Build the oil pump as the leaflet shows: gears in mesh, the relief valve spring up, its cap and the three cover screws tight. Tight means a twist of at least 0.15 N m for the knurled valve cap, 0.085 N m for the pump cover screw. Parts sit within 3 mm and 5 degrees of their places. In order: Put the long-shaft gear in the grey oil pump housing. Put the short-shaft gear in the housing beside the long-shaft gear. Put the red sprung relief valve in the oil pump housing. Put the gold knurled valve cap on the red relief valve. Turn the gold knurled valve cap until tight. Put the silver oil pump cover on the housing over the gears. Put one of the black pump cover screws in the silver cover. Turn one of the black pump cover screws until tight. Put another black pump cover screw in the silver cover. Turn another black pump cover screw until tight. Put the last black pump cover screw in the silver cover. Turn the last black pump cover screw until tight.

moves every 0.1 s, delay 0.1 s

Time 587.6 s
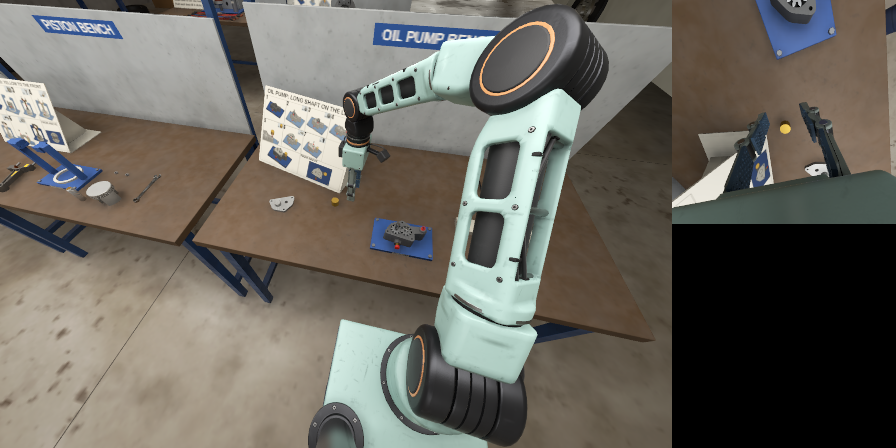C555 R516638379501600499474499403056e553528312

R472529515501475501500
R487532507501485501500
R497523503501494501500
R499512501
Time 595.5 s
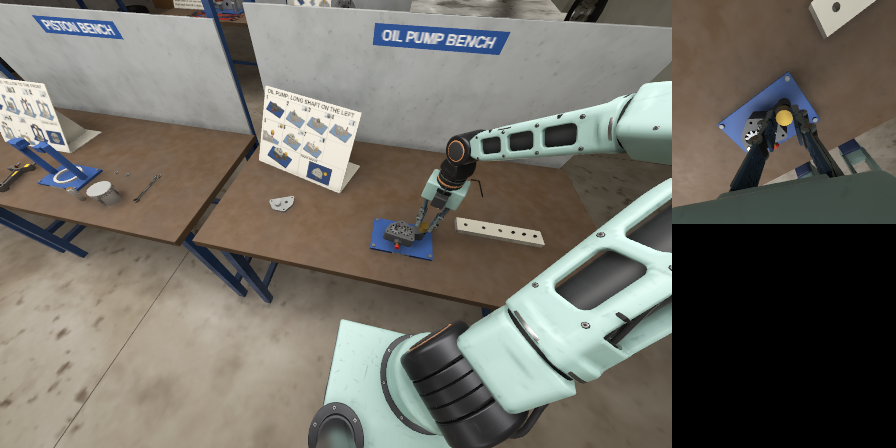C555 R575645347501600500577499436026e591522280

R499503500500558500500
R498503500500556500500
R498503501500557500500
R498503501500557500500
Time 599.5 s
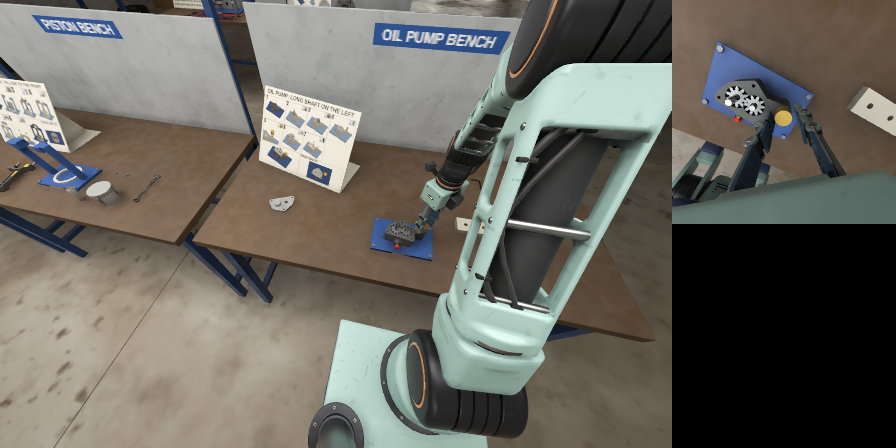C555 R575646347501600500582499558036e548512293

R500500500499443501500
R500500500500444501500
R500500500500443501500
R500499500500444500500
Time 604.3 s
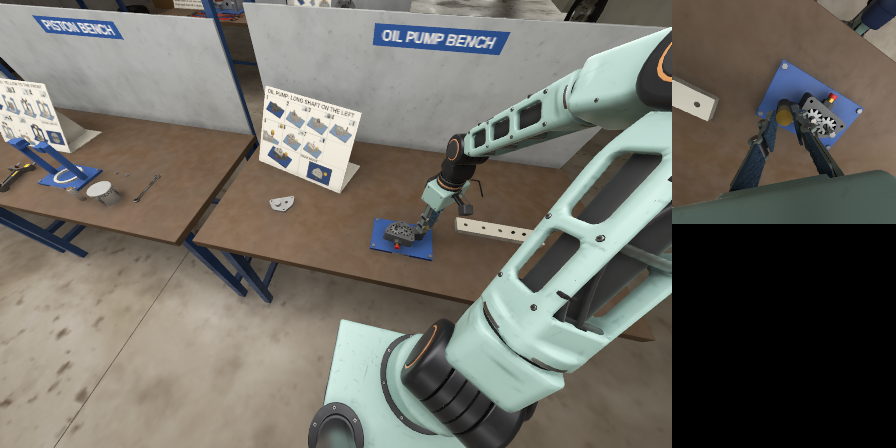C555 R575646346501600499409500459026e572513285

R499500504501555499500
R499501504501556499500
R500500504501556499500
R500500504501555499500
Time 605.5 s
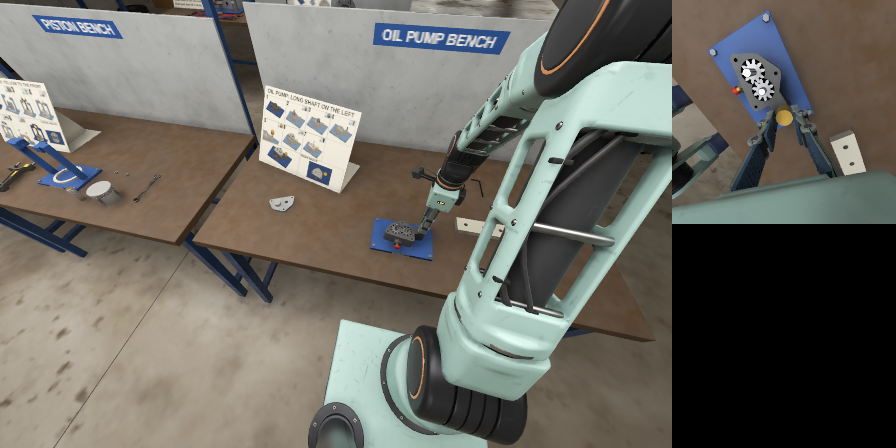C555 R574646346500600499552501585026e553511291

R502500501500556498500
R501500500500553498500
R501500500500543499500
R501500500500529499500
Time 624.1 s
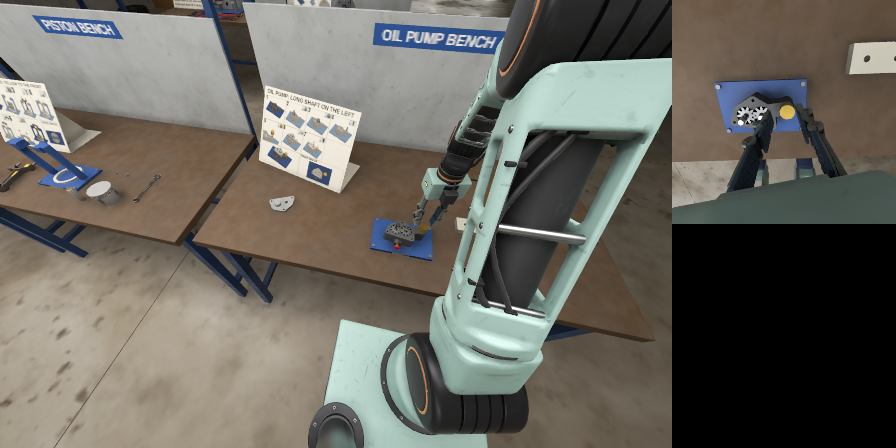C555 R572638348500600500600500501040e542509290

R447489516499478500540
R443499518499476500540
R443504517500476500536
R444506516500476501500
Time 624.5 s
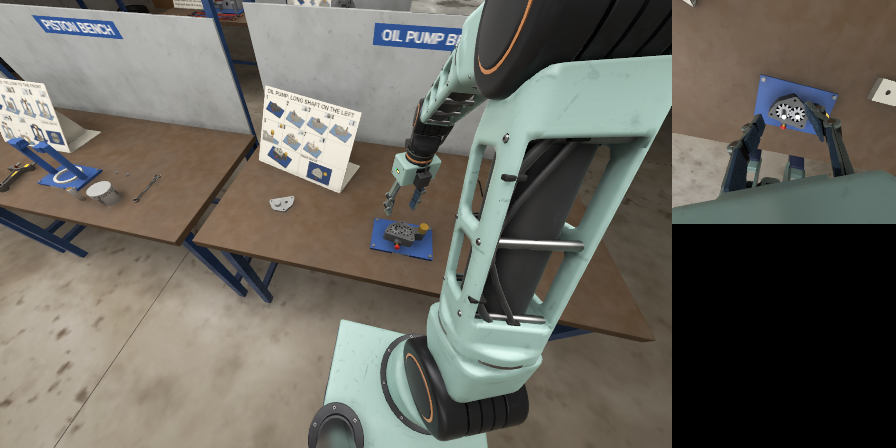C555 R550632355501600499595499531078e536508287

R442506517500475501500
R443506517500476501500
R443506517500476501500
R443506517500475501500
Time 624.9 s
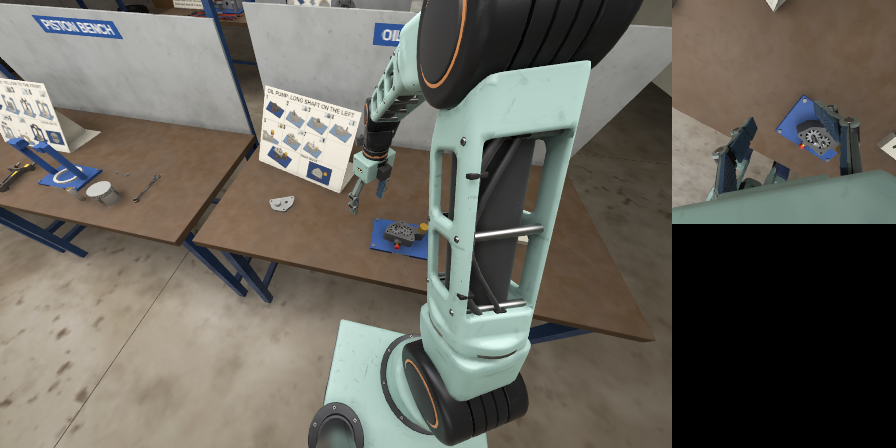C555 R526635362501600499578500563100e528512293

R443506517500475501500
R443506517500476501500
R444506517501476501500
R445507517501476501500
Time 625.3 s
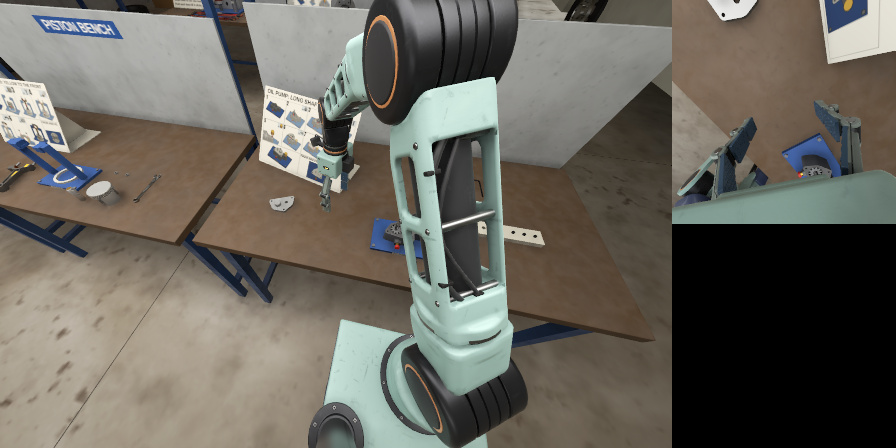C555 R501637371501600498549501587100e520519301

R444506517501476501500
R444506517500476501500
R443507517500476501500e479534520
R445512517501477501500
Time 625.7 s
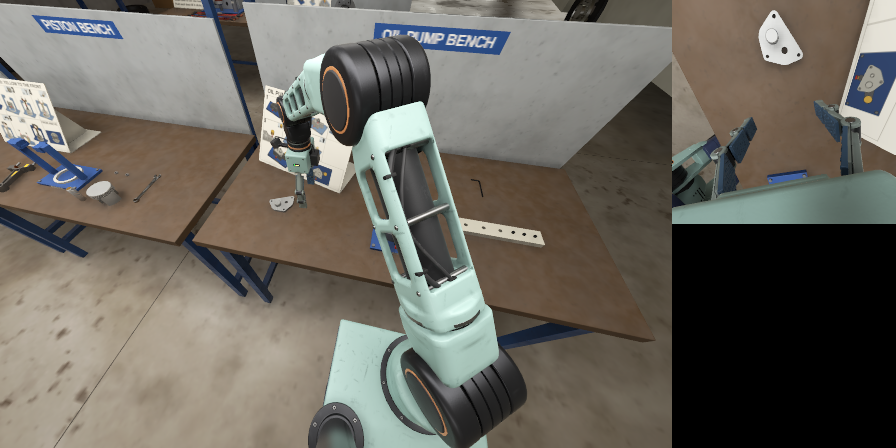C555 R479639378501600499518501598100e510531309

R449517516501479501500
R462525511501485501500
R476530507501492501500
R491522504501497501500
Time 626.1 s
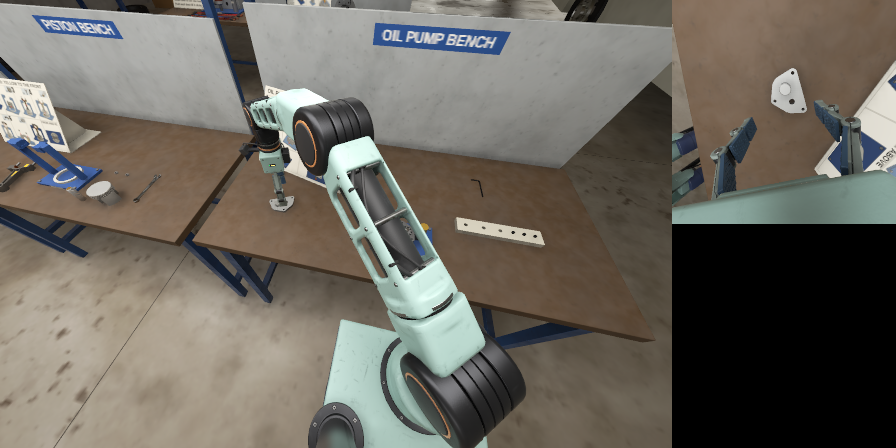C555 R455647385501600499483502598100e500549316

R498512502
hold
R500501500
R500500500
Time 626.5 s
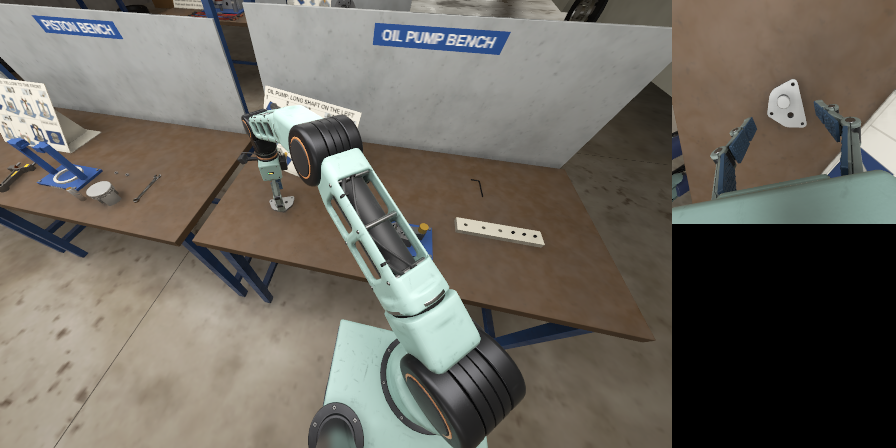C555 R452654386501600499480501598100e498555318

hold
hold
R501510500500500500483
R502519500
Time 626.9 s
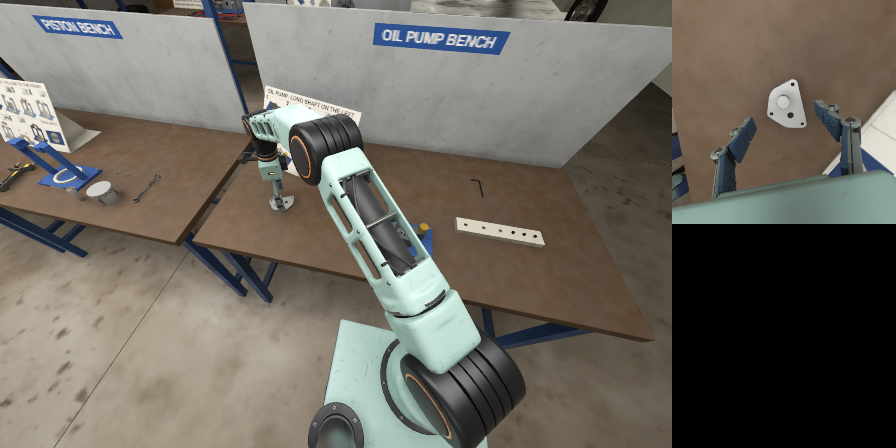C555 R452654386500600500480500598100e498554318

R502521500
R500516501
R500508500
hold
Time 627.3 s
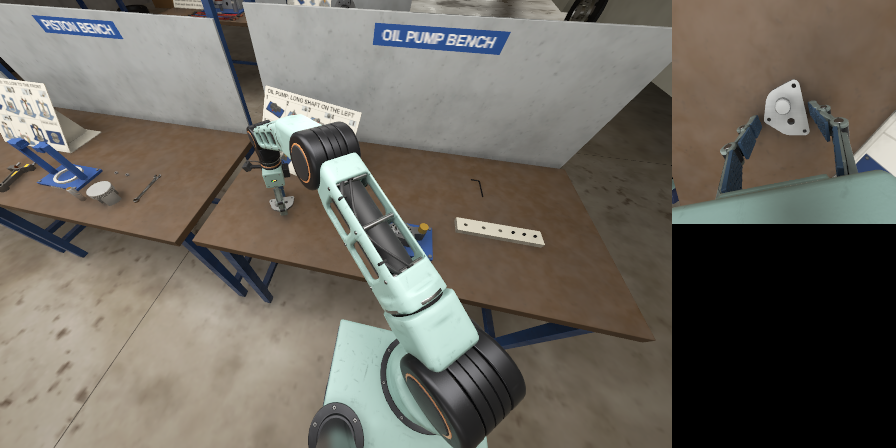C555 R453662386501600499480501598083e497558319

R500500500
R500500500500500500460
R500500500500500500460
R500500500500500500460
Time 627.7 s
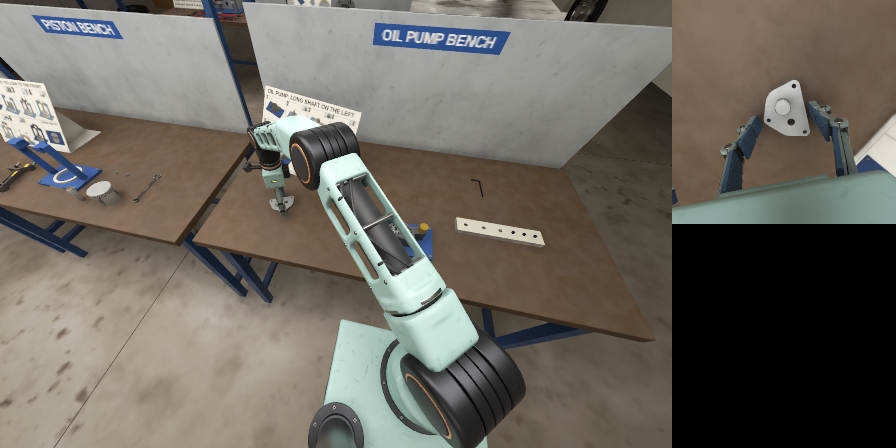C555 R453662386501600499480501598079e497558319

R500500500500500500460
R500500500500500500490
R500500500500500500490
R500500500500500500490
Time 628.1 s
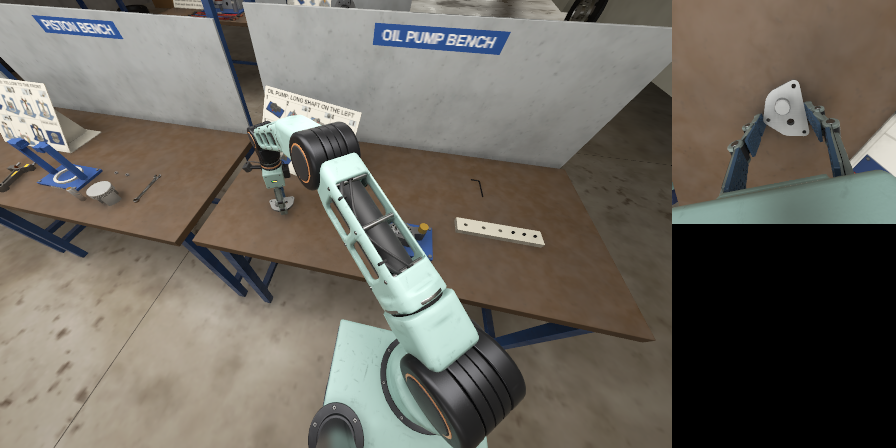C555 R453662386501600500480501598069e497558319

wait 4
R501490500500499500500
R504478499500496500500
R516467494500487500500
R532465489500476500500
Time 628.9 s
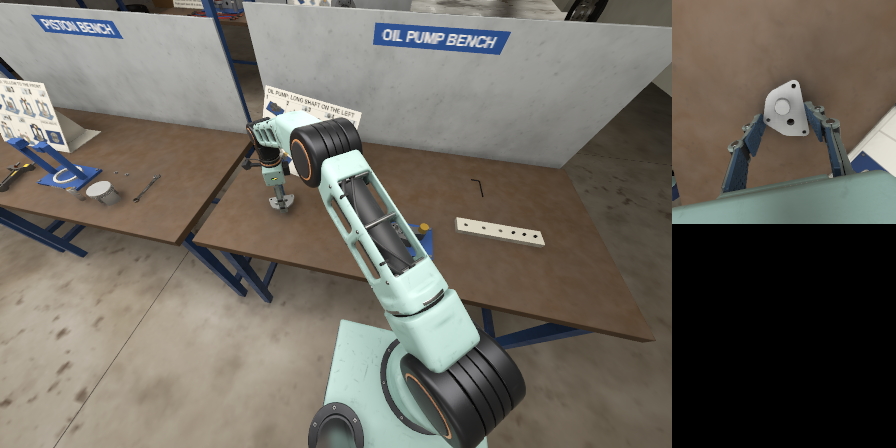C555 R454658386501600500478500597069e498555318

R546469486499467500500
R553478483499462500500
R556486481499460500500e546464491
R558490480499459499500e546470490
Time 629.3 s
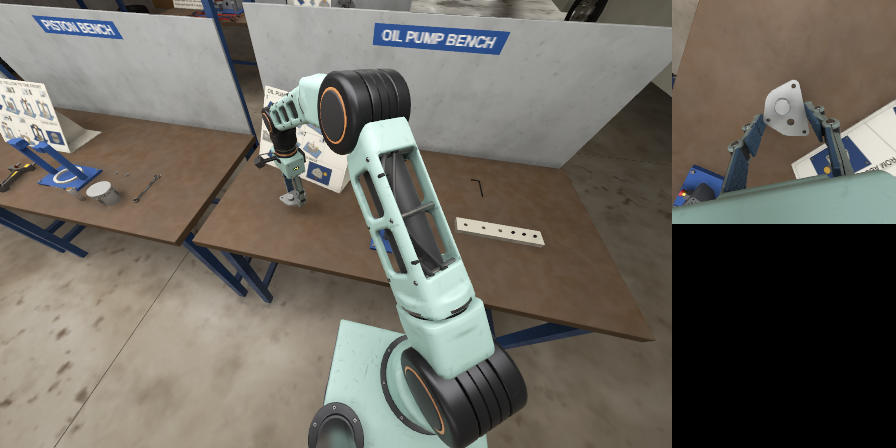C555 R471646380500600501437500577069e512535313

R557492481499460499500
R557492481498460500500
R558491481498460500500
R558492481499459500500
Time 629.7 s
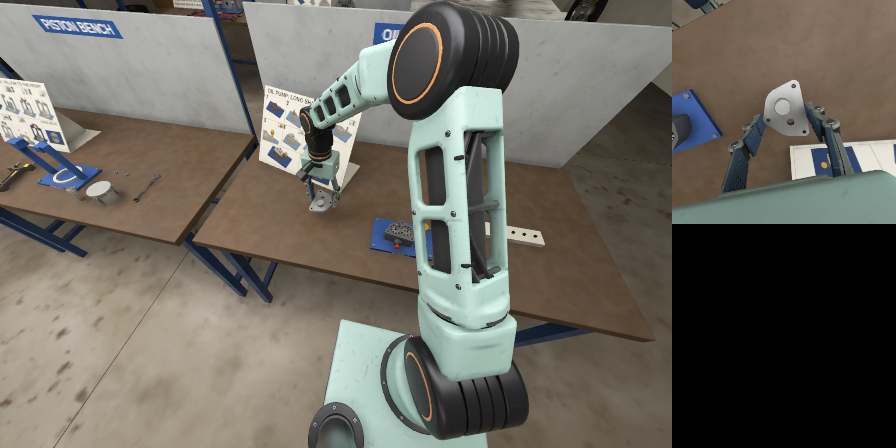C555 R496642371500600500403500526069e532523307

R557493481499459500500
R557492482499460499500
R558492481499459499500
R557492481499460500500
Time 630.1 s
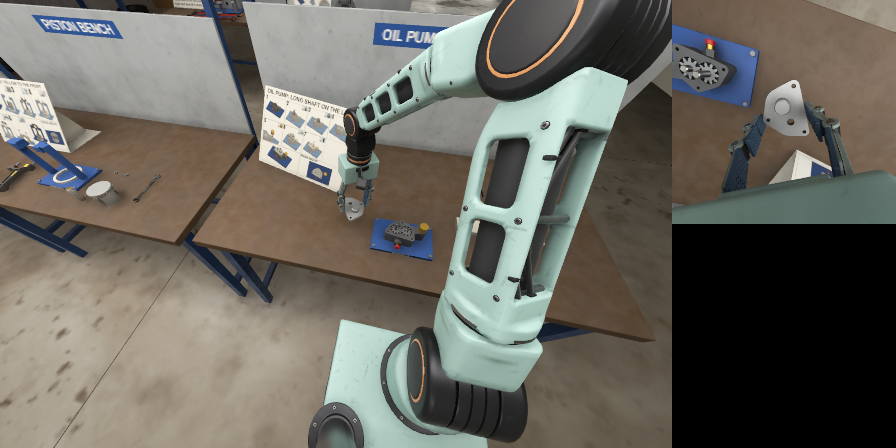C555 R522638362501600500407501465069e549515298

R557493481499460500500e535492476
R556495482499462500500
R550501484499472500500
R539506487500484500500
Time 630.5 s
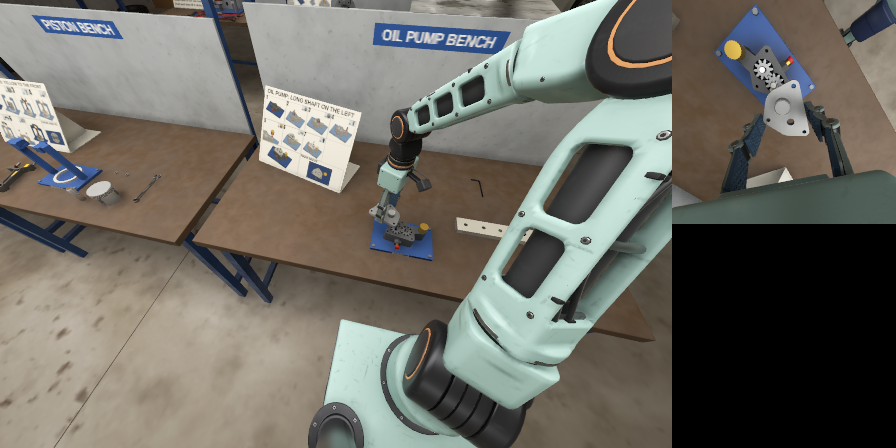C555 R546636353501600500443500418069e563511287

R521509493500493499500
R507508498
R500505500
hold
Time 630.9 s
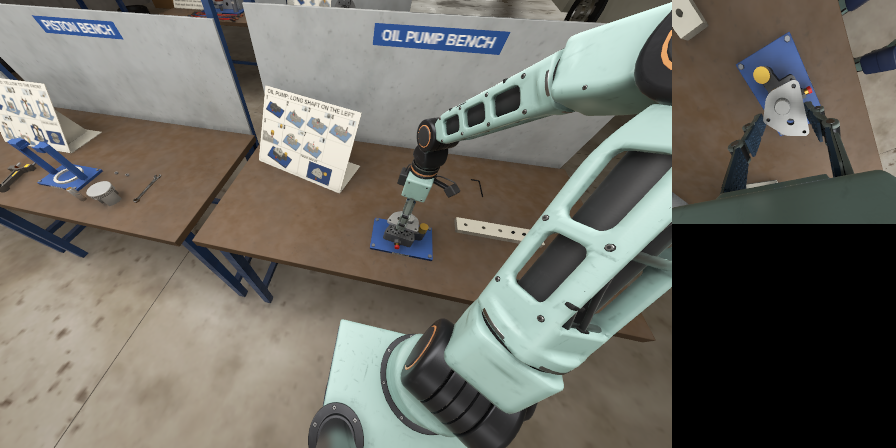C555 R557638349501600500456500410069e568511284

hold
hold
hold
R501503498500497500500
R501506497500494501500
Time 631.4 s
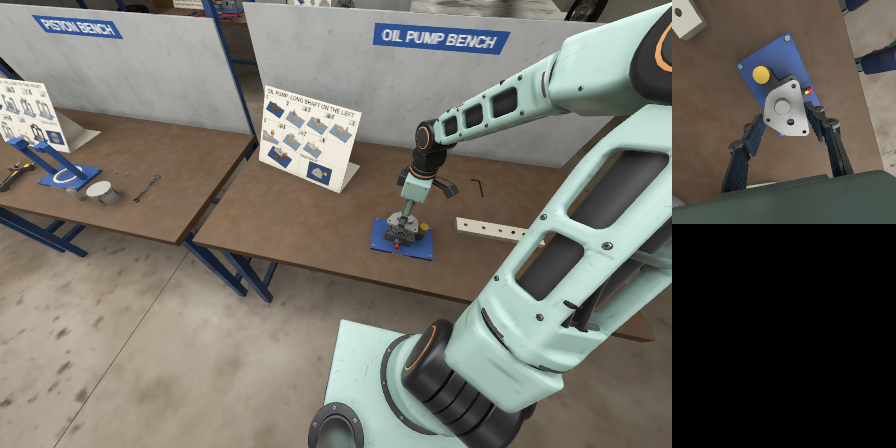C555 R557639349501600500456500410069e568512285

R501508497
R500507499500499500500
R500504500
hold
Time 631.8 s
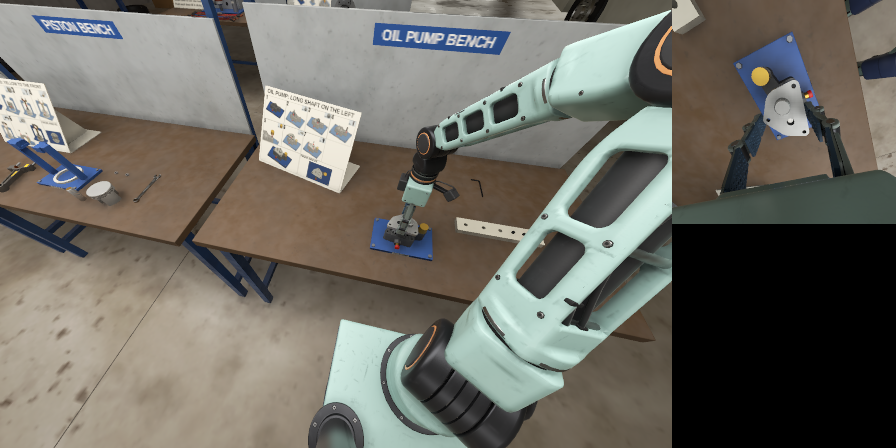C555 R557642348500600500461500408069e570513286

R500500500
hold
R500501500
R500508500
R500515500
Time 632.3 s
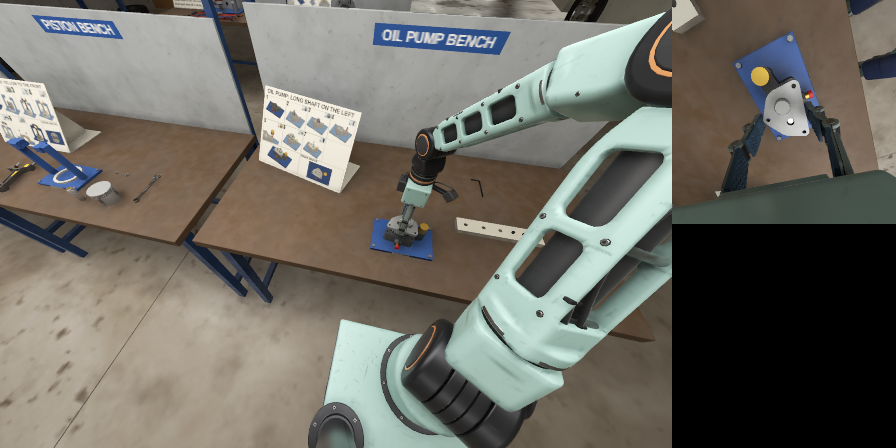C555 R557643348501600500461500408069e570513286

R500516500
R500512499
R500506499
hold
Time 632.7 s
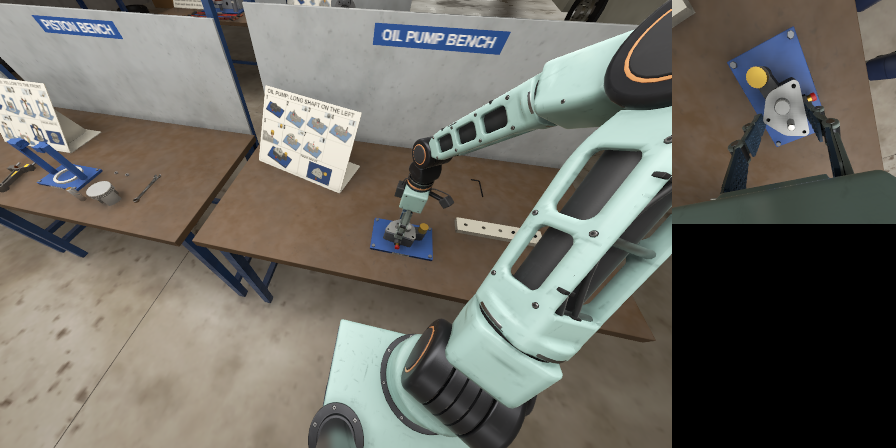C555 R557649348501600500461500408069e571516290

hold
R500501500499500500514
R500501500500500500513
hold
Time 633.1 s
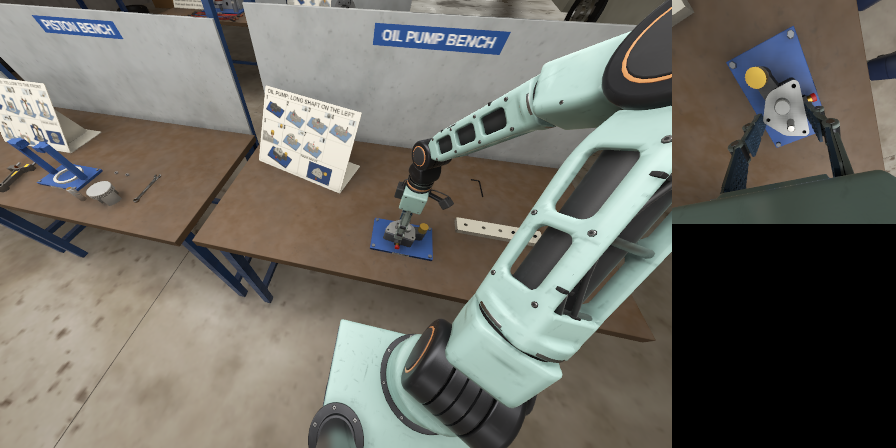C555 R557650348501600500461500408069e571516290

hold
hold
hold
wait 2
R500492500
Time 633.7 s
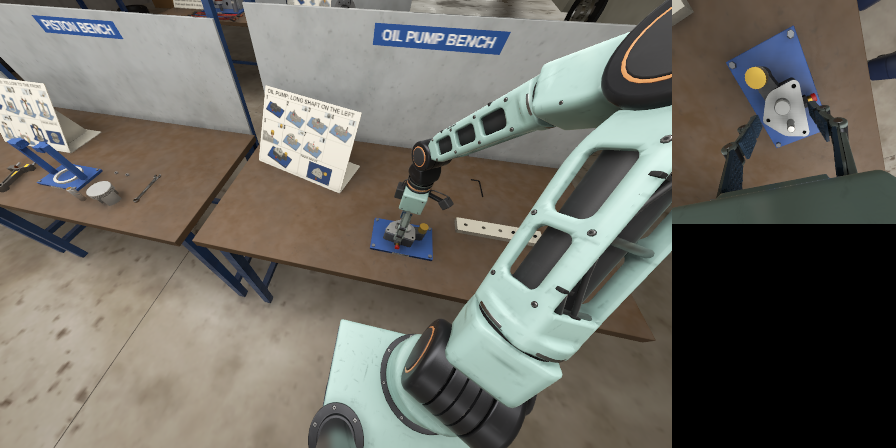C555 R557650348501600500461500408082e571516290

R500484500
R500480500
R501478500499501500460
R505470500499506500460
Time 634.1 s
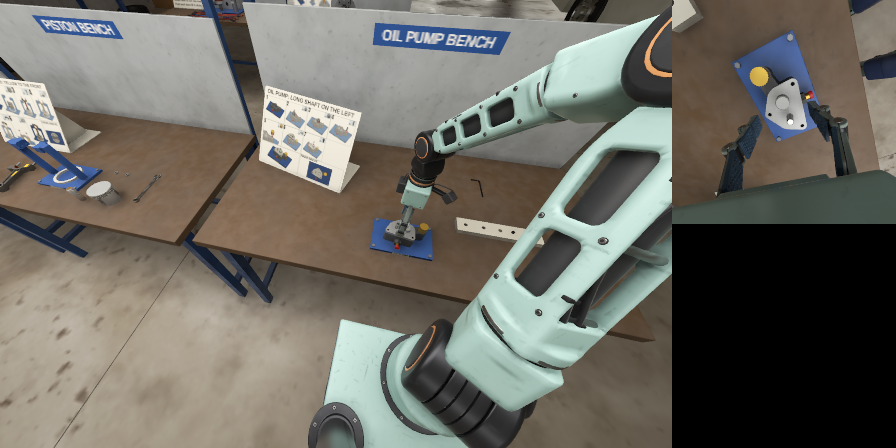C555 R557643348501600500461500408082e570513287

R511462501500513500460
R526460501500525500460
R542466501500536500468
R556479501500542500500
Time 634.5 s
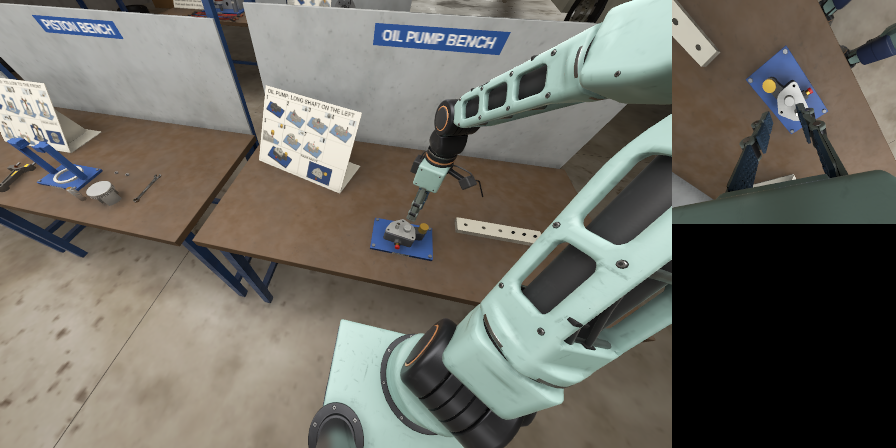C555 R566627348501600500436501423037e566507278

R561493501500543500500
R563504501500542500500
R563510501500541500500e523512509
R561515500500541500500e525515512
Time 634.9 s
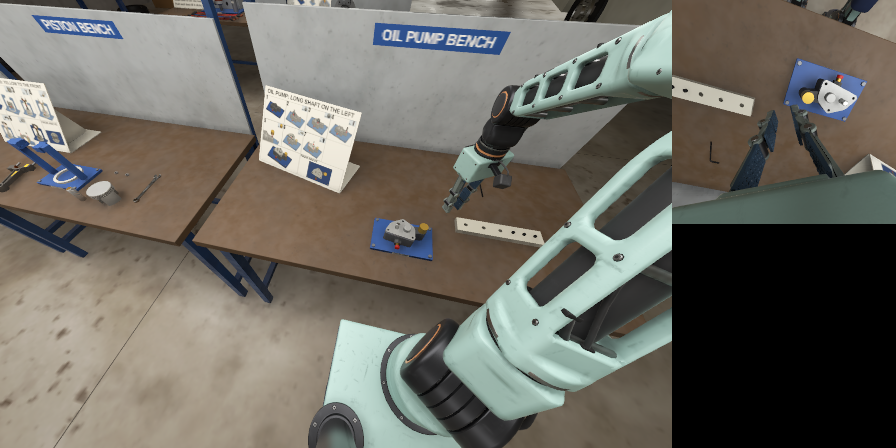C555 R592624348500600500403500477026e569508276

R561518500500542499500e524517514
R561519501500543499500
R559518501500542499500
R560519500500542499500
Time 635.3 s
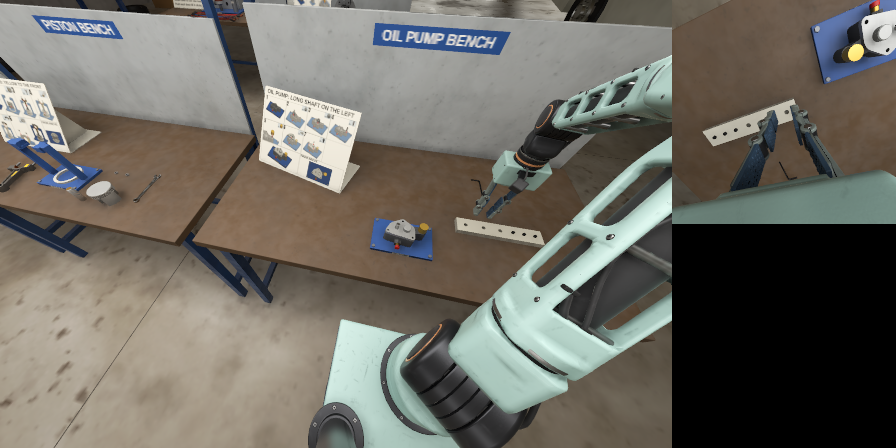C555 R619632348500600499409500541026e581516282

R559519501501541498500
R559521501501541498500
R557524501501539499500
R547528501500529499500
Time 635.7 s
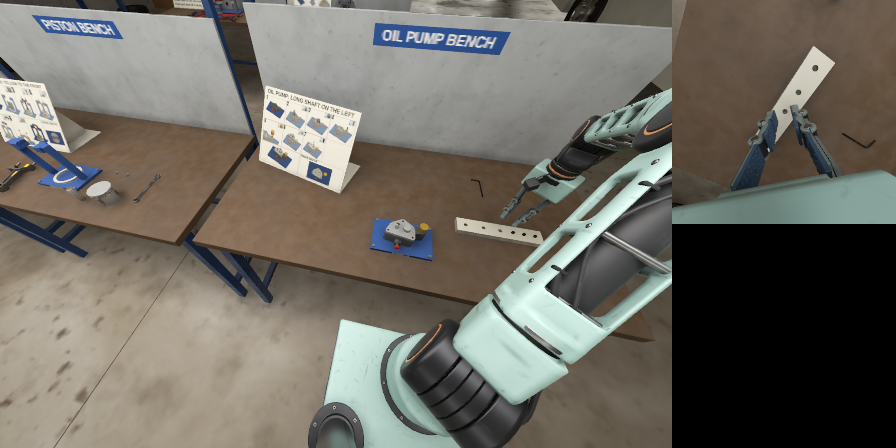C555 R645641348500600499450501587026e592528289

R532529500500518499500
R516523501501509498500
R505514500
R500505501
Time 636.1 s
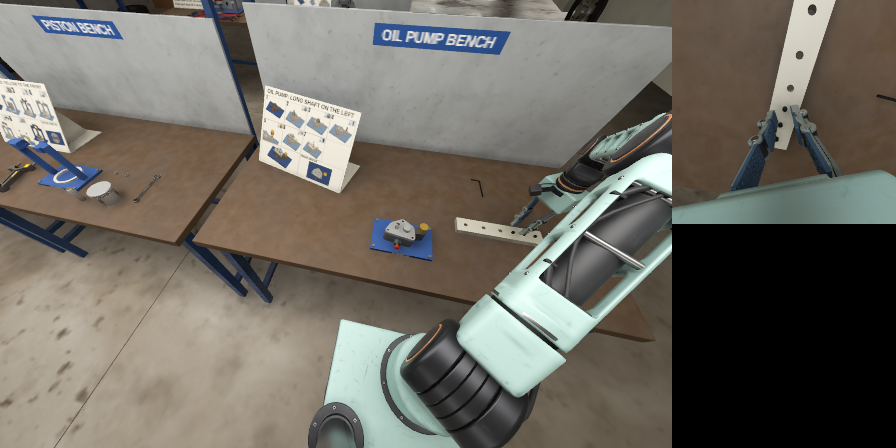C555 R657652347500600499473501596026e599541294

hold
hold
R499500500
hold
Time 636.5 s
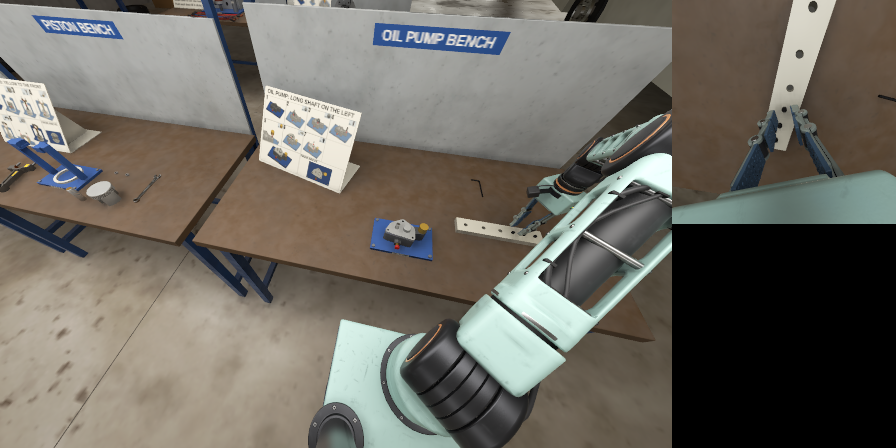C555 R657652347501600500472501596026e600541295

hold
hold
R500507500500500501492
R499513500
R499514500
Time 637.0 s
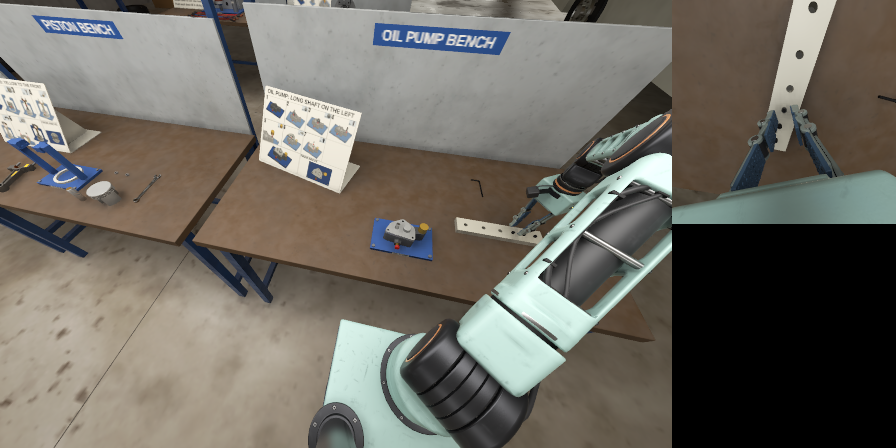C555 R657653348501600500472500596024e600542295

R500510500
R500506500
hold
hold
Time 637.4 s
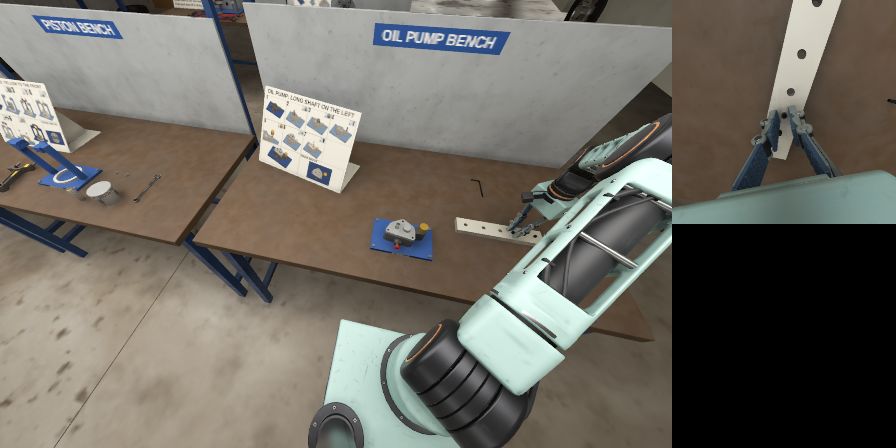C555 R656658347500600500472500596018e601544296

R500500500500500500482
hold
hold
hold
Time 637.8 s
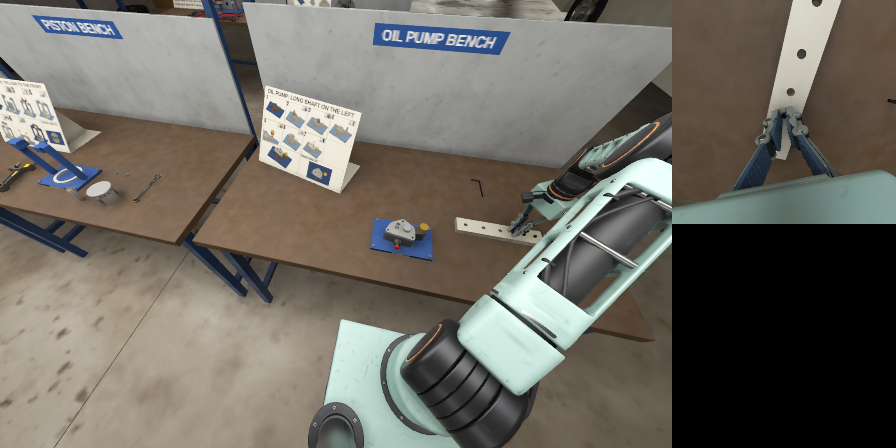C555 R656658348500600500472500596008e601544296

hold
hold
hold
hold
R500490500
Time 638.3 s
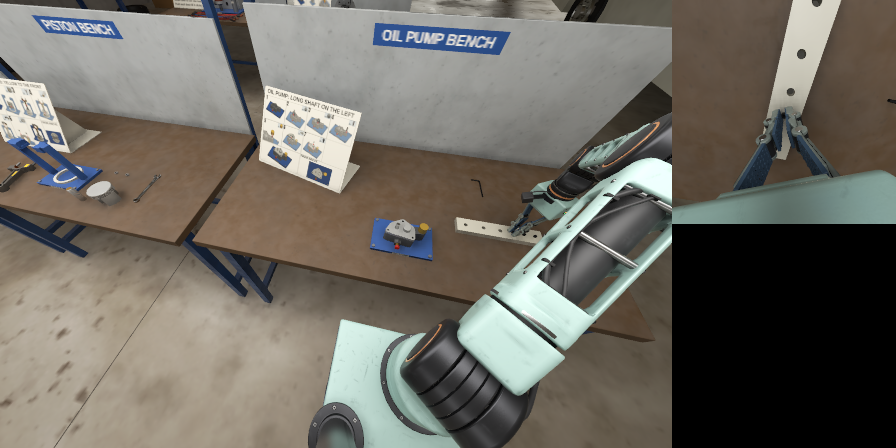C555 R656658347500600500472500596008e601544296

R498478500500498500500
R491465500500488500500
R483458500499476500500
R474460499499464500500e487471481
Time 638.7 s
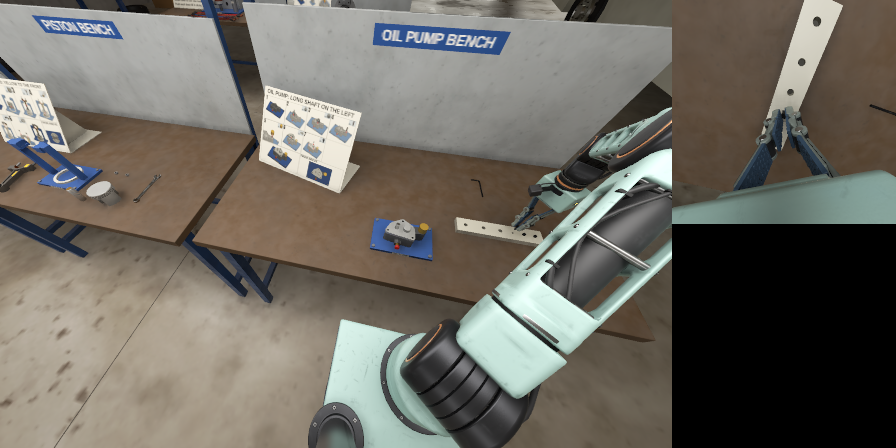C555 R654647348501600500460500592008e598539294

R464468499499455501500
R458477499500451501500
R455482499500451501500
R453487498499451501500
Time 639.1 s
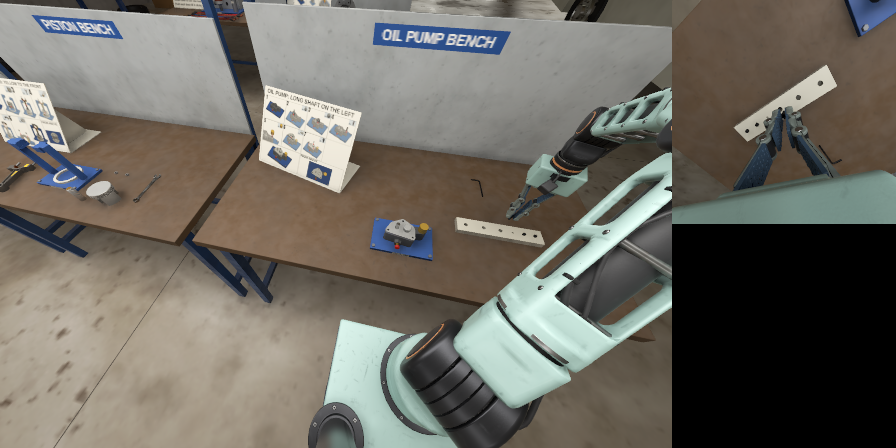C555 R640635348501600500416501555008e592525285

R453490498499451501500
R452493499499451501500
R452495499499451501500
R452497498499451500500
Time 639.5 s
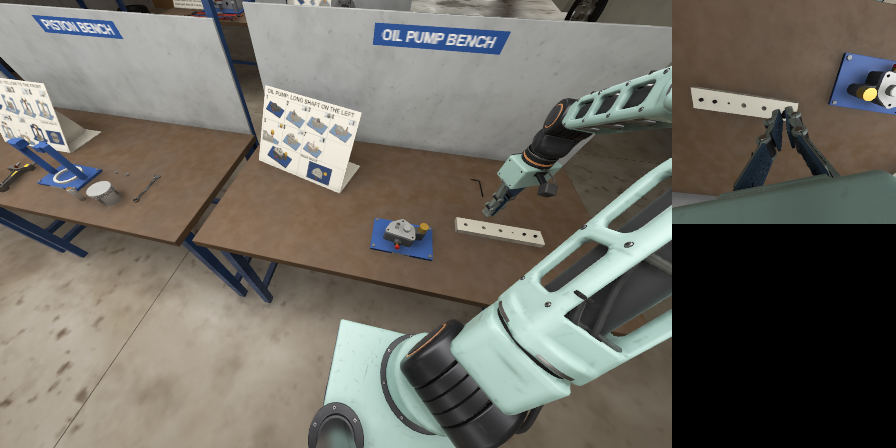C555 R617630347501600499404501474008e585517279

R451497498500451501500e492490489
R451497498500451501500e494492490
R453498498500452501500
R452498499499452501500
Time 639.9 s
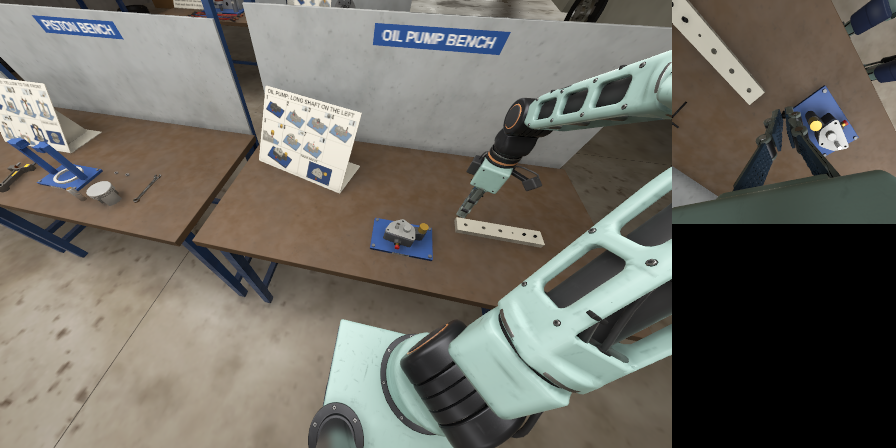C555 R595629347501600500448501415008e580512275

R452498499499452501500
R452498498500451501500
R452498498500451501500
R451498498500451501500
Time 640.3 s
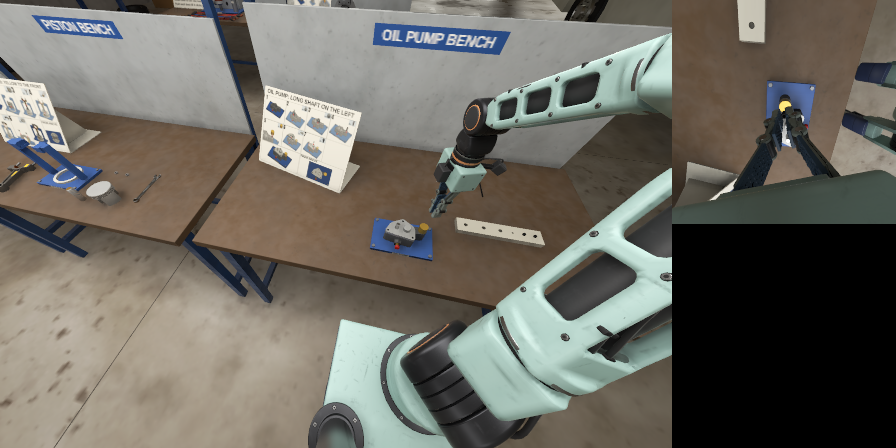C555 R574628346501600500519499402008e576510273

R451501499499451501500e505505506
R453507498499452501500e509509513
R457515499500455501500e509512518
R468525499500467501500
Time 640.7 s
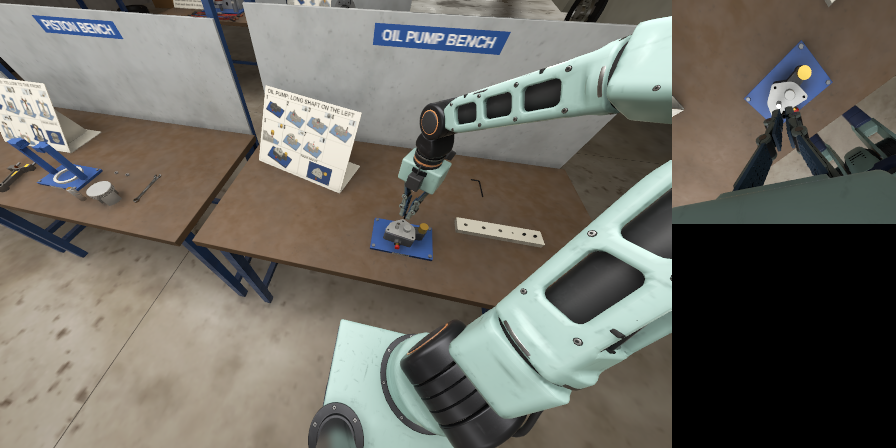C555 R553630346501600499580498441008e577512276

R482531499500481501500
R493524500500492501500
R499512500501498501500
R501504499
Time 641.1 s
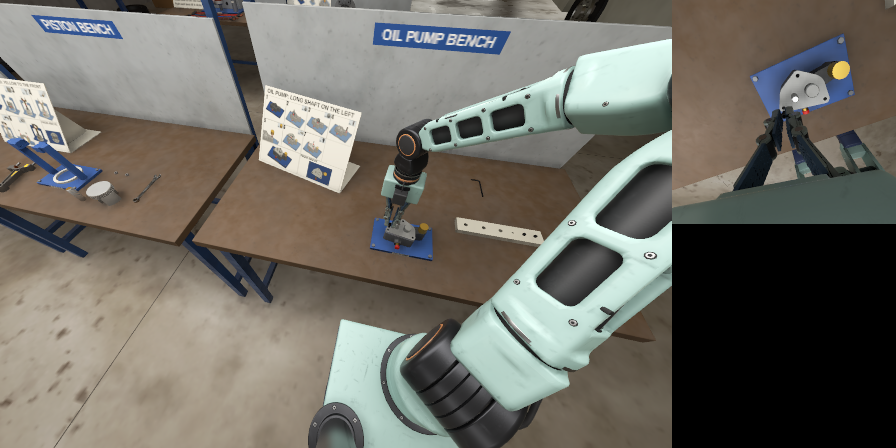C555 R546640346501600499593499464008e580518285

R501501499
hold
hold
R500500500
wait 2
R500502501500483500500
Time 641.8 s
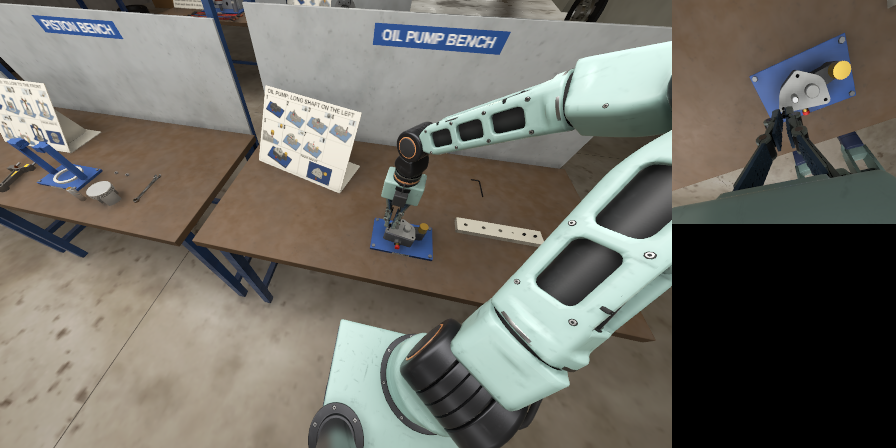C555 R546641346500600500593500464008e581518285

R500503501500466500500
R500504501500460500500
R500504500500461500500
R500506501500473500500
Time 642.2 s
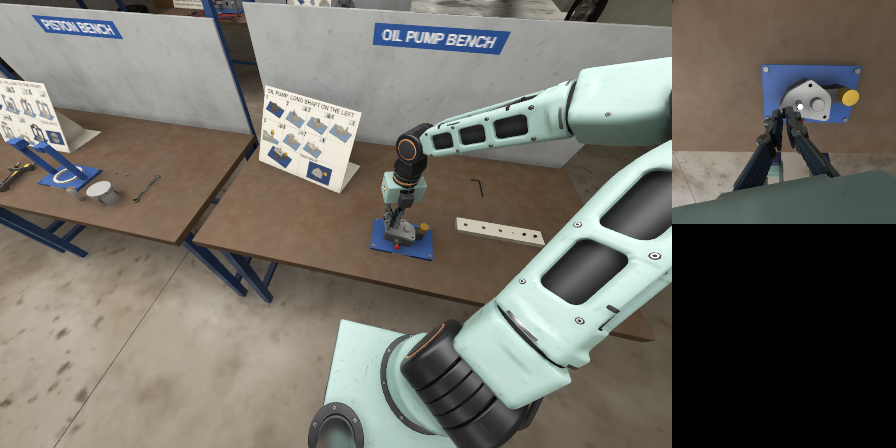C555 R546642346501600500599499511008e585522287

R500507501500485500500
R500509500500493500500
R500509499
hold
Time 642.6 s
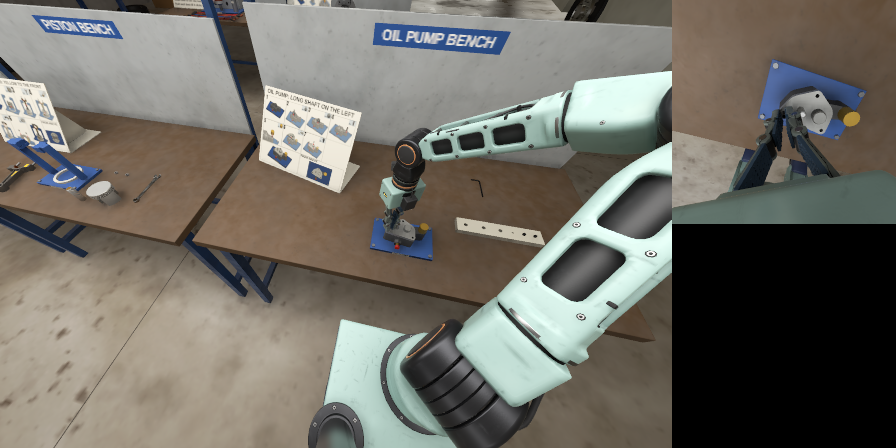C555 R546646346500600500595500532008e589525289

R500502500
hold
hold
R500502500500511500500
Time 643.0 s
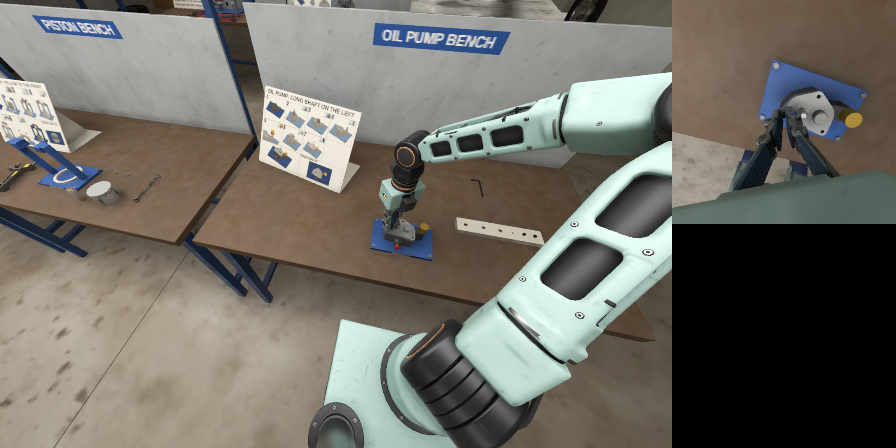C555 R546646347501600500595499532008e589526290

R500502500500523500500
R500502500500537500500
R500502500500549499500
R500502500500554499500
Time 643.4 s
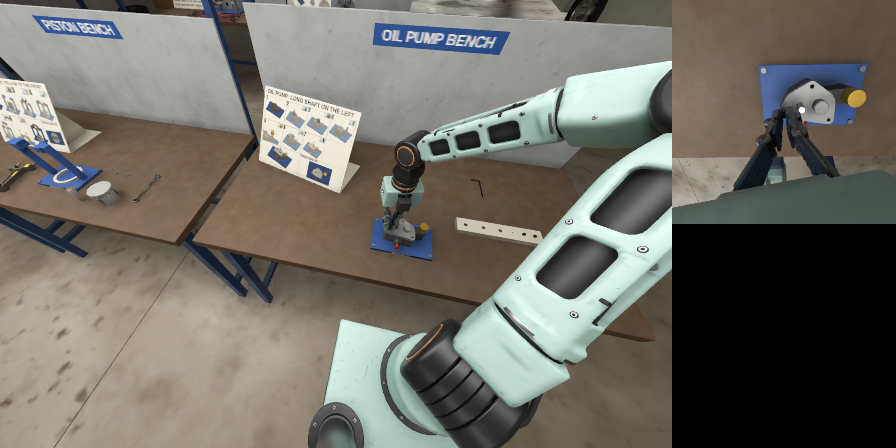C555 R546646347500600500600500490008e585523289

R500502500500555500500e481489500
R500502500500556500500
R499502500500555499500
R499502500500555499500
